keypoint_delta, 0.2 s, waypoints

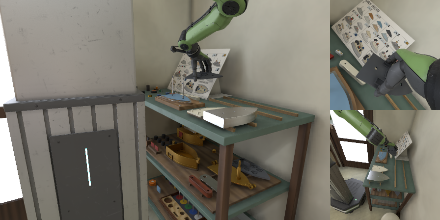R 178 115 1097, 17 97 16, 59 -23 78, 90, tips 15 -5 125, 20 102 125, 4 98 126, -12 97 122. Base. Camera 1050, 0 26 97, 100 1 0

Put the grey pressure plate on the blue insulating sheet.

R460470513497495517503505471t499525502i500488503m500493500r500496500 B500500499
